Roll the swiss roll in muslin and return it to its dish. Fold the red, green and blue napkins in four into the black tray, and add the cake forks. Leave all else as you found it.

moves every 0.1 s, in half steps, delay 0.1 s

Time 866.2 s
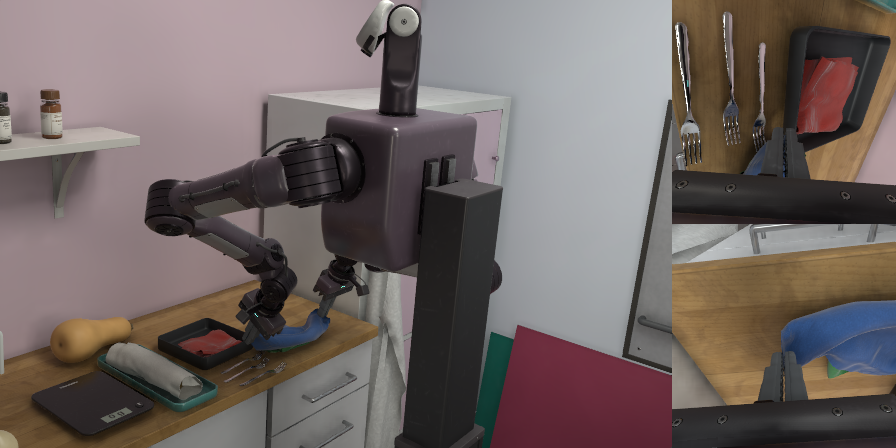C516 R498700705472593525435501424002e584643635 L454698656466584542434447552002e424598585

R486522505 L495492503
R488520504 L495490503
R493514500 L494490502
R496508501501500502510 L494490502
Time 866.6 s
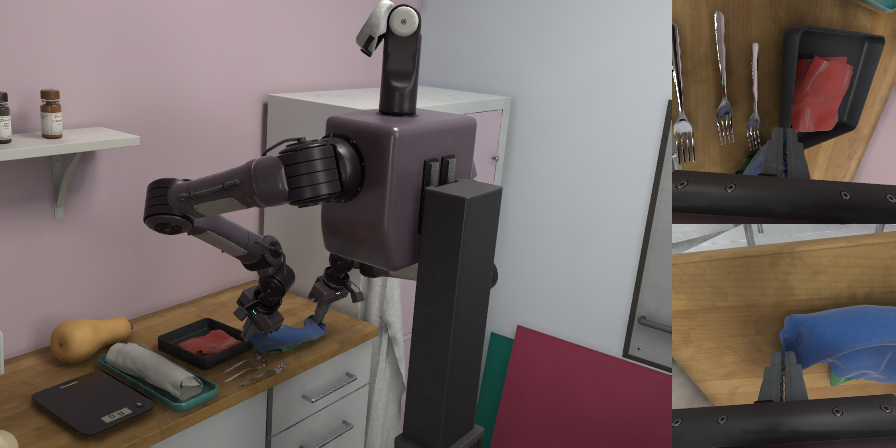C516 R495706707472593524436501424002e583644639 L453696657466584542434447552002e424597585

R497504500501500502506 L494490502
R499500498500500500510 L495490503
R502498499 L493490505
R504496499500500500511 L492492503
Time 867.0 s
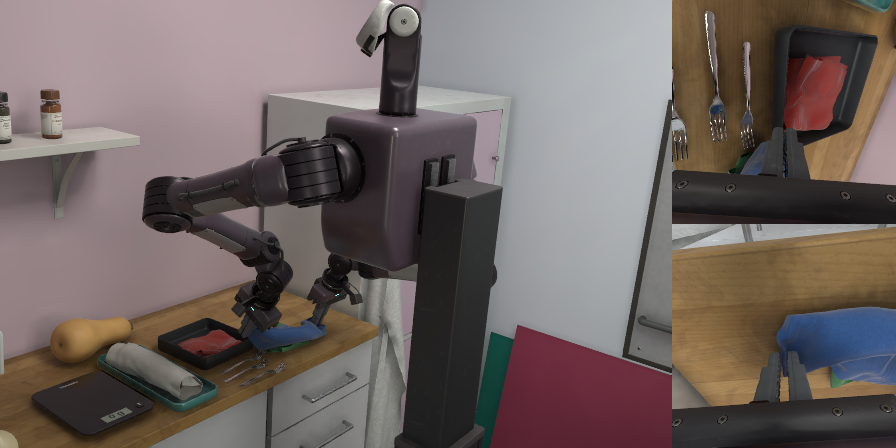C516 R495706707471593525436500424006e582644640 L451694658466584542434447552002e423596584

L494492502
R502498499500500500518 L496492501
R502496499 L498492501
R502494499 L498494501
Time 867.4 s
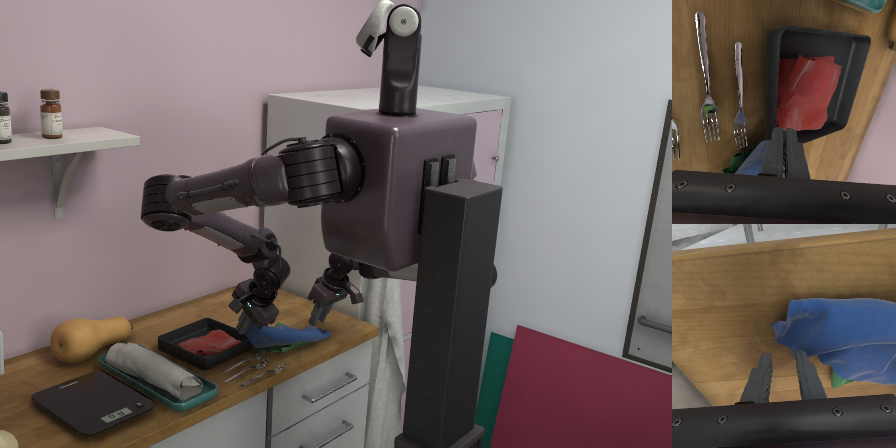C516 R495706707471593525436500424025e582644640 L450693659466584542434447552002e423595584

R500490500 L497494500
R498482501502496499505 L497494500
R496470501502492496500 L499494498
R496462501502492496503 L498494497
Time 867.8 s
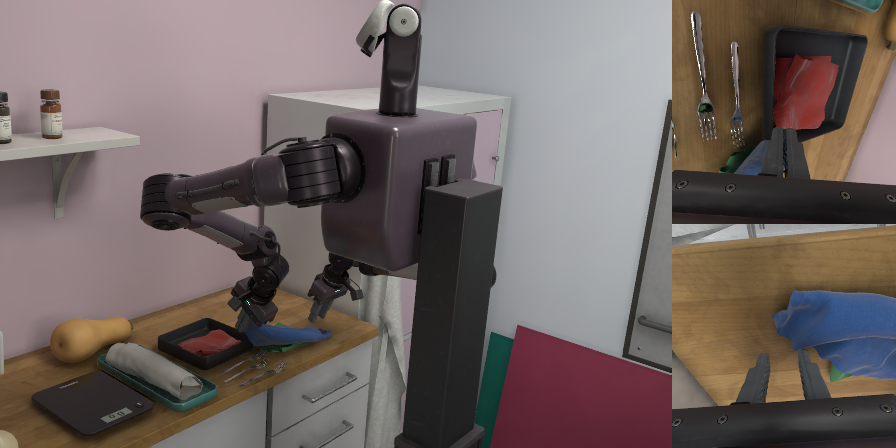C516 R495703708472593525437501422030e582644639 L449692659466584542434447552002e422595583

R492458503502490496500 L496494498
R491458504501486494503 L496494498
R490464502501486494500 L496494498
R491474504503486493500 L496494498
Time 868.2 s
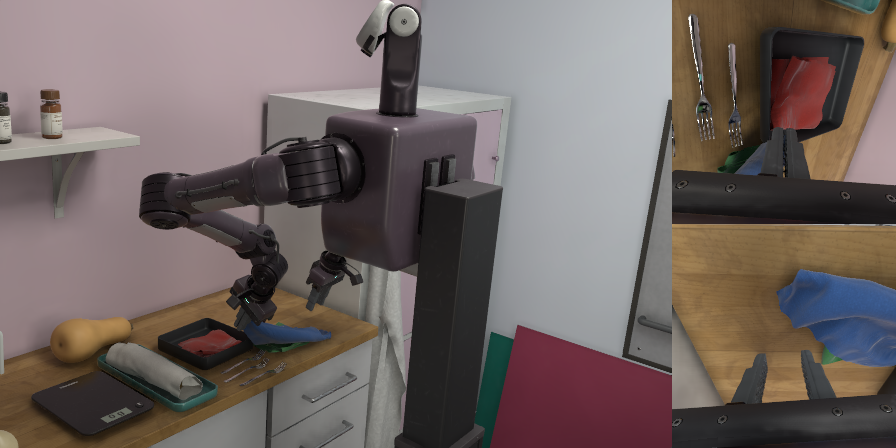C516 R493694709473594523445505416036e576646639 L448691659466584542434447552002e422594583

R490484502503484493500 L497494500
R487490499503484493500 L499494498
R483492497503482490500 L498496497
R479494495505478489500 L498496497
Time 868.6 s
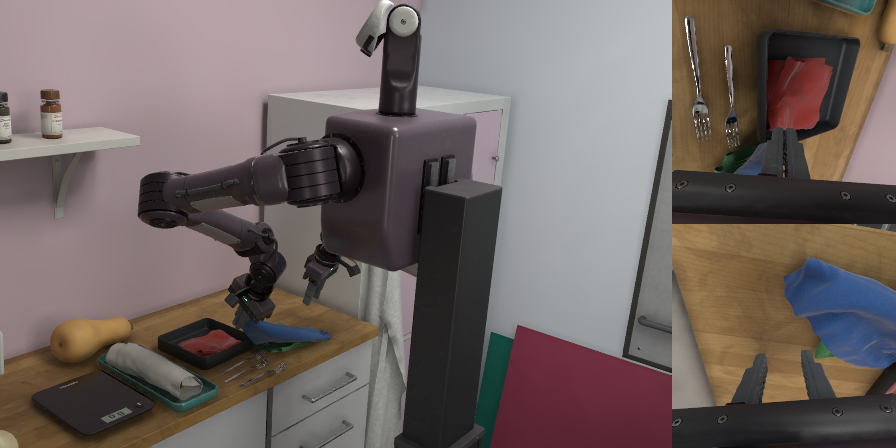C516 R490691709475594522455509411036e573646641 L448690659466584542434447552002e422594582

R477494492505476489500 L498496497
R474494491505476489500 L498496497
R472496488504474488500 L499496496
R472496488504474488500 L500496497e499492506
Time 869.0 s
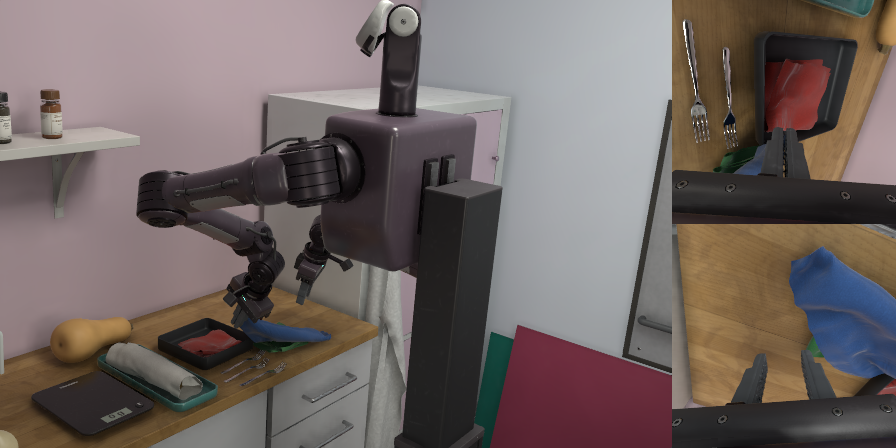C516 R484690708480596521474515405036e569647646 L447689659466584542434447552002e421593582

R471496486504472488500 L499496498
R471494486504472488500 L499496498
R471496486502472489500
R472498488501474492500 L500496497
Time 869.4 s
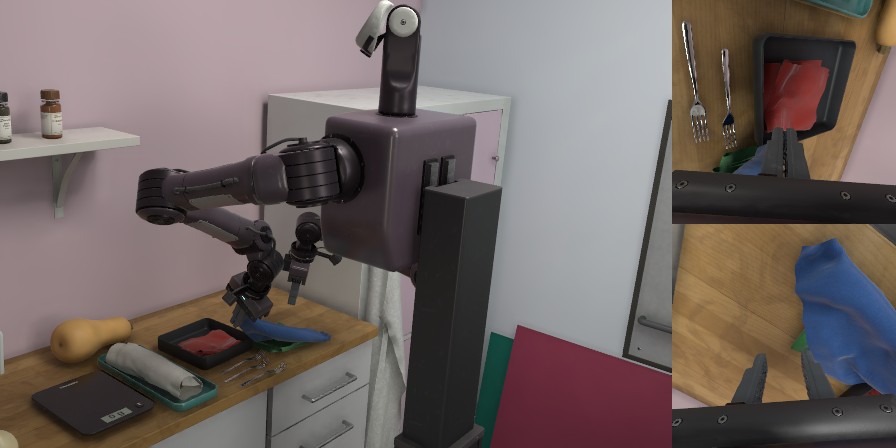C516 R478690705485597520496520402036e563647651 L446689659466584542434447552002e421592582

R474498487501474492500
R476498487500474493500 L500498497
R476498487498476494500
R479502488498476494500
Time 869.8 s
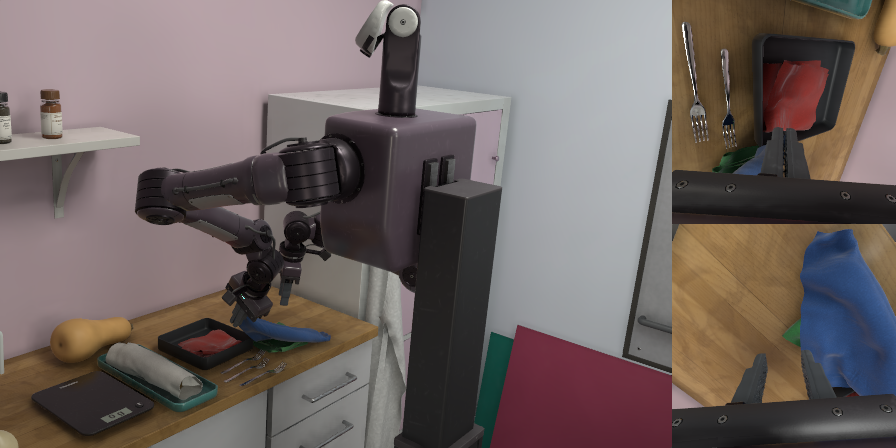C516 R472690703487598517517519403036e556646654 L446689659466584542434447552002e421592582

R478504489498474494500
R476506487498472494500
R478508486498470494500
R478510486498470494500
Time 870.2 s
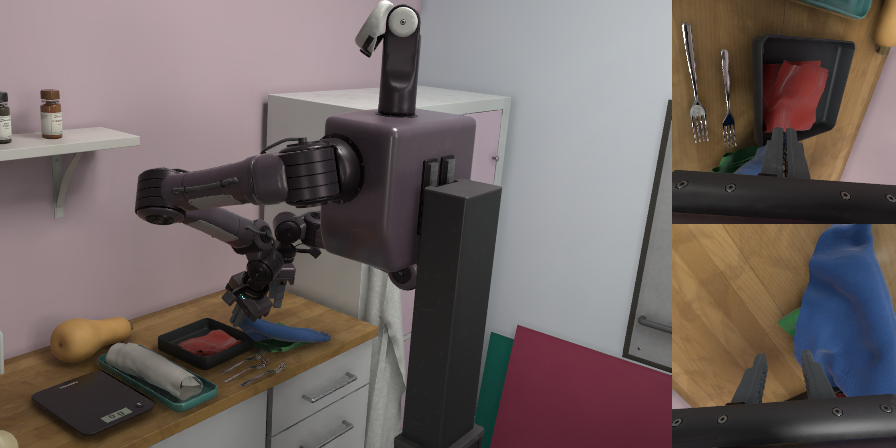C516 R466691701489598513537517409036e550645655 L446689659466584542434447552002e421592582

R478512486497470495500
R479512488497472495500
R480512489498474494500
R480512489498474494500
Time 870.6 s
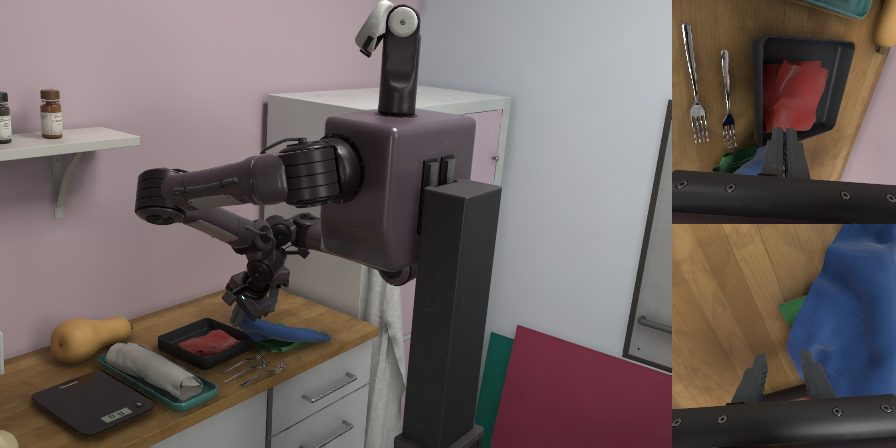C516 R461695698491599509560512421036e543643658 L446689659466584542434447552002e421592582

R483512490498476497500
R486510490498480497500
R490508492498482497500
R490506492499484498500
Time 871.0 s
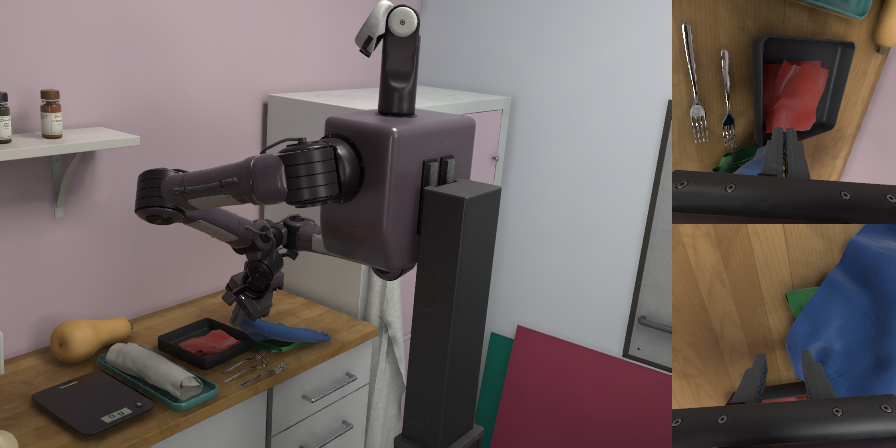C516 R457697696493600506571509430036e540642660 L446689659466584542434447552002e421592582

R494506495499490498500
R498502497499494498500
hold
hold
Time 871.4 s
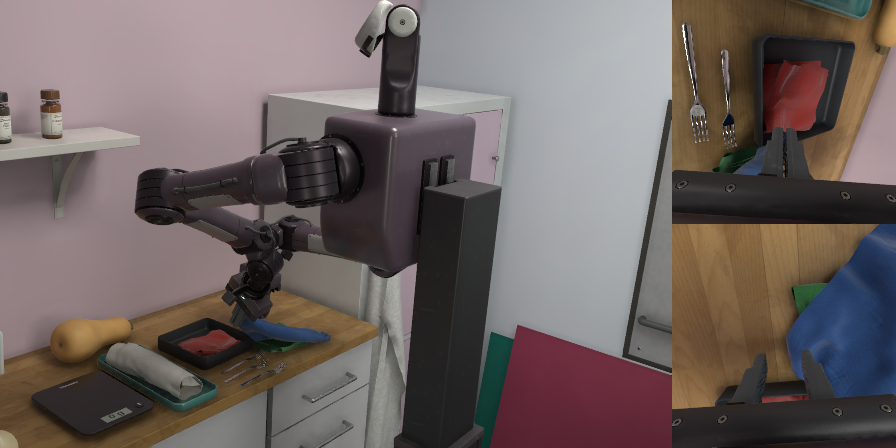C516 R456698696494600504576507436036e537641662 L446689659466584542434447552002e421592582

hold
R500500497500500500497
R500502497498500497495
R503504498495500493500
R502506496493500493500
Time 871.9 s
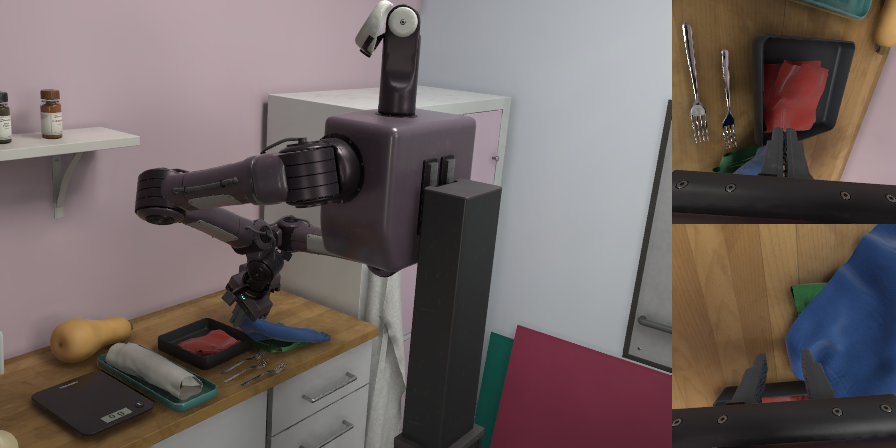C516 R456699695496600503576505436031e536641662 L446689659466584542434447552002e421592582

R502508496491500491500
R504510495493500490495
R503510493493500490500 L502498499
R504512495493500493500
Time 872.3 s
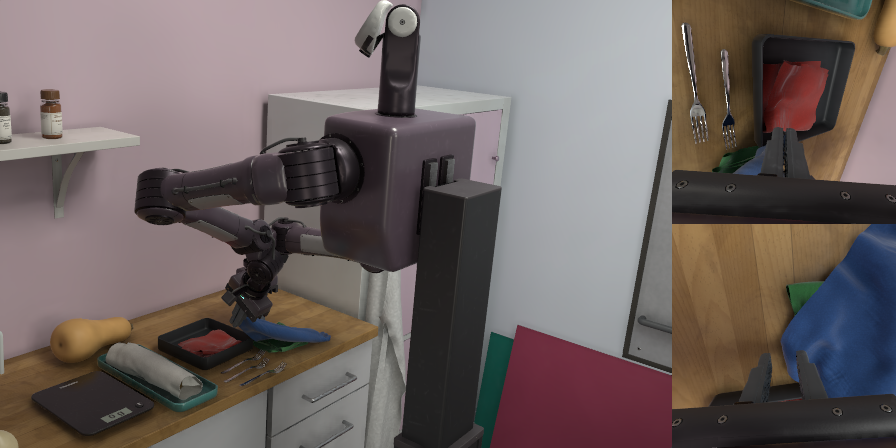C516 R456702694504600496576494436026e530638662 L446689659466584542434447552002e421592582

R502510496494500495500
R502510496
R502510499499500498500
R504512499500500500497
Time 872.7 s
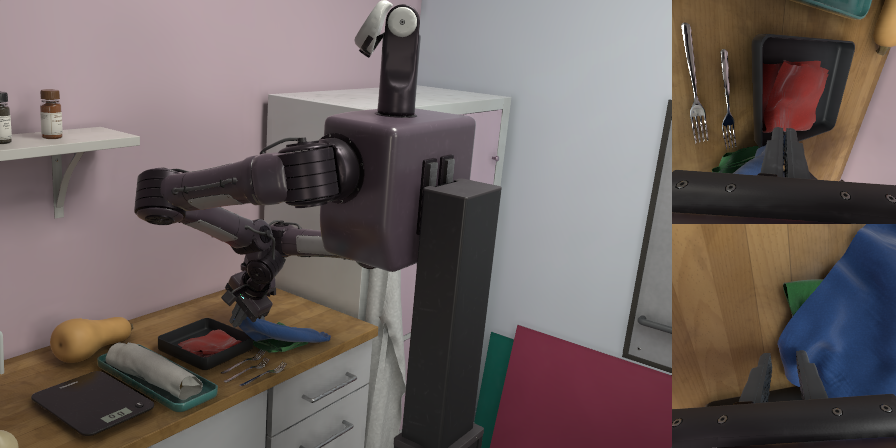C516 R456704694507600493576490436026e529637663 L446689659466584542434447552002e421592582

R503512498
R503514498
R502512499
R502512499500500500500
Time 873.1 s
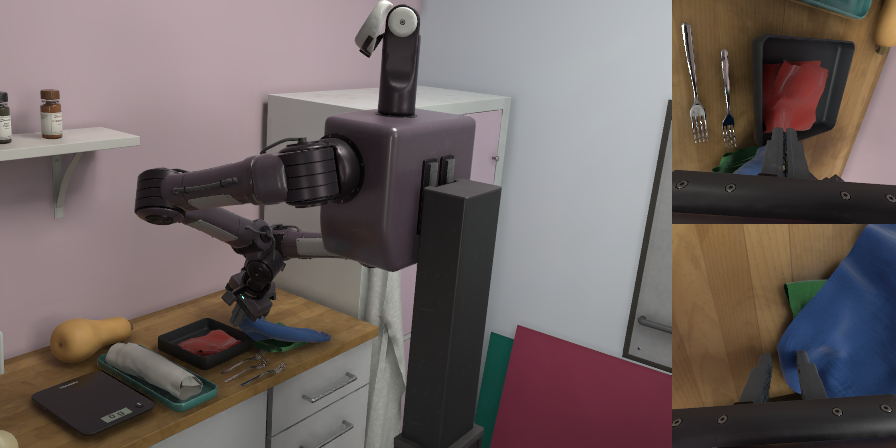C516 R456708694507600493576490436023e529636665 L446689659466584542434447552002e421592582

R502510499
R502508499
R502506499
R503504498
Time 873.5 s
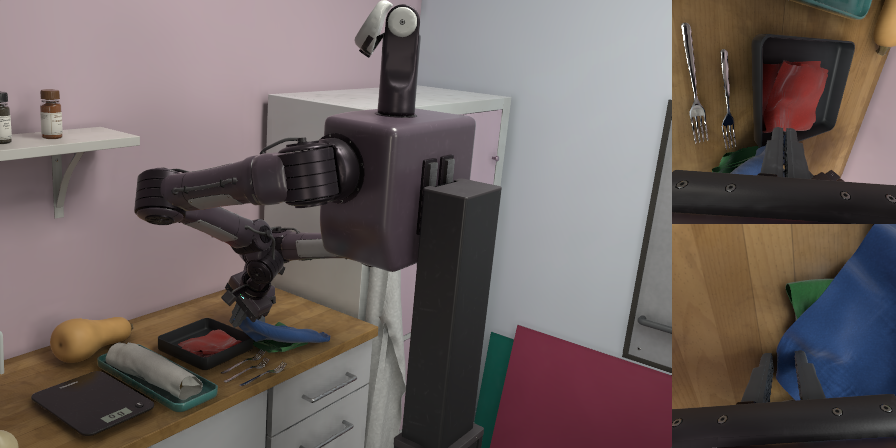C516 R456710694507600493576490436023e529636666 L446689659466584542434447552002e421592582

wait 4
R502498499500500500496
hold
R503498498
hold
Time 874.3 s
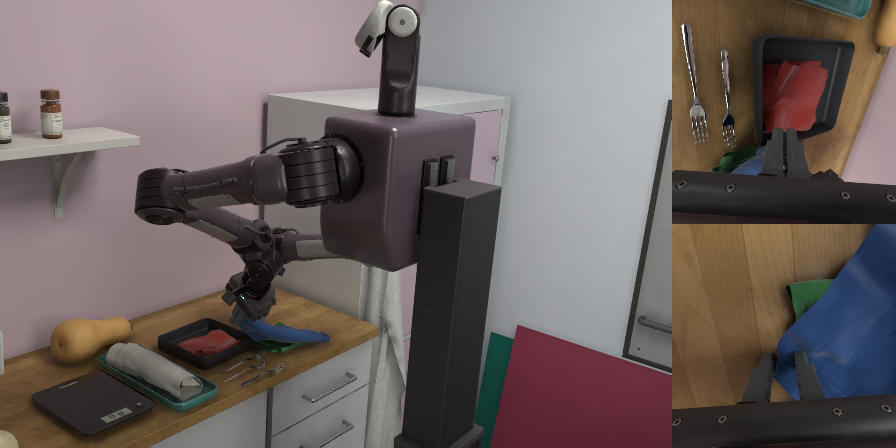C516 R456711694507599493576490436023e529636667 L446689659466584542434447552002e421592582

hold
R503498498500500500497
hold
hold
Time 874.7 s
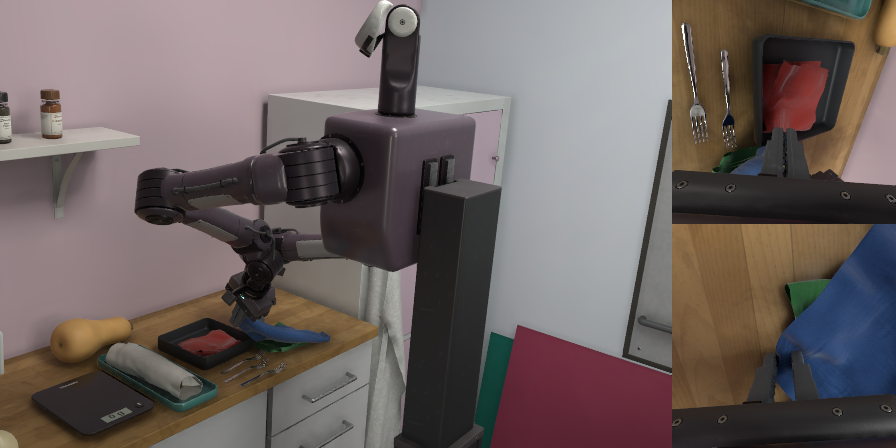C516 R456711694507599493576490436016e529636666 L446689659466584542434447552002e421592582

R503498498500500500497
hold
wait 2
R502498496
hold
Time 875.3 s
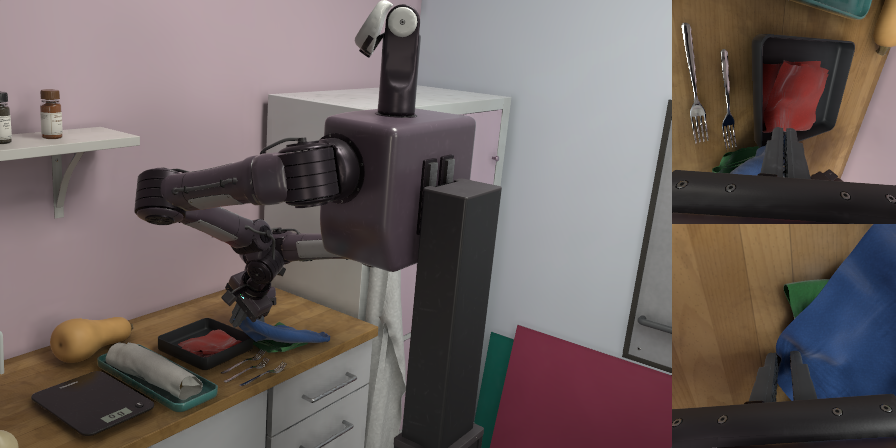C516 R456711694507599493576490436013e530636666 L446689659466584542434447552002e421592582

R503498498
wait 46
R503498498500500500495
hold
hold
R503496498
